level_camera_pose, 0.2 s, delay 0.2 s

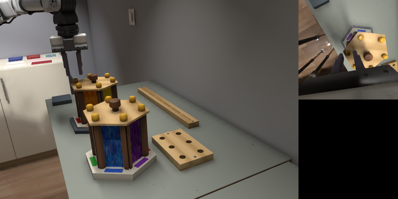R -265 204 838, 0 100 0, 97 0 24, 30. Base. Camera 388, -2 35 93, 100 5 0
R434551460500600500597500524030 B500500500

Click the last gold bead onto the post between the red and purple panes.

R434538478500600500597500524060
